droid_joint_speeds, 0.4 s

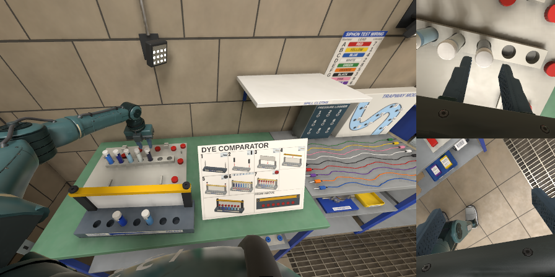R joints -66 48 21 135 -149 52 -152, 201 -368 864, 33 1 -94, -2 -100 -1, 110. L joints 72 53 -86 62 81 -70 30, 556 456 934, 11 6 -99, 35 -94 -1, 36. Torso joints 500. Base. Head 15 40. Camera 112 22 1438, 74 20 -64, 26 -97 0

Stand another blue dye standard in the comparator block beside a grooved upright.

[0.00, 0.00, 0.00, 0.00, 0.00, 0.00, 0.00, 0.00, -0.01, -0.03, 0.01, -0.07, 0.01, 0.01, -0.04, 0.68, 0.000, 0.000, 0.000, 0.000, 0.00, 0.00]
